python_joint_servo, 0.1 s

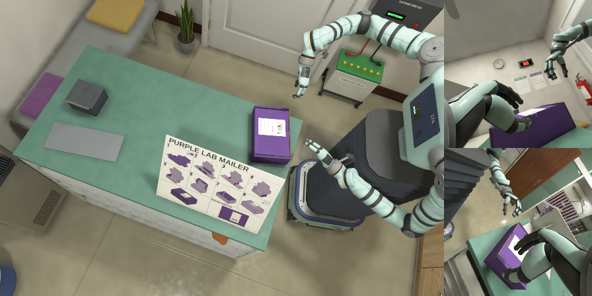R joints 54 53 -42 97 120 -82 -28, 475 -138 1043, 14 5 -99, -7 100 4, 40, tips 13 13 105, 18 65 105, 4 66 106. L joints -11 17 -29 117 76 2 -43, 389 56 972, 63 -65 -44, -61 -6 -79, 29, tips 12 -19 104, 18 -60 105, 3 -61 105. Torso joints 334. Base. Camera 751 610 2101, -1 -39 -92, -99 -15 8
right.servo_j([0.938, 0.918, -0.738, 1.698, 2.100, -1.428, -0.497])
right.gripper.move(0.040)
right.move_thumb(0.013, 0.013, 0.105)
right.move_index(0.018, 0.065, 0.105)
right.move_middle(0.004, 0.066, 0.106)
left.servo_j([-0.188, 0.298, -0.511, 2.034, 1.329, 0.034, -0.746])
left.gripper.move(0.029)
left.move_thumb(0.012, -0.019, 0.104)
left.move_index(0.018, -0.060, 0.105)
left.move_middle(0.003, -0.061, 0.105)
torso.move(0.334)
base.move(0.000, 0.000, 0.000)

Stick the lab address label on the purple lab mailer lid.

right.servo_j([0.939, 0.918, -0.739, 1.697, 2.102, -1.430, -0.496])
right.move_index(0.018, 0.066, 0.106)
right.move_middle(0.004, 0.066, 0.105)
left.servo_j([-0.192, 0.285, -0.499, 2.035, 1.333, 0.014, -0.747])
left.gripper.move(0.030)
left.move_thumb(0.012, -0.018, 0.104)
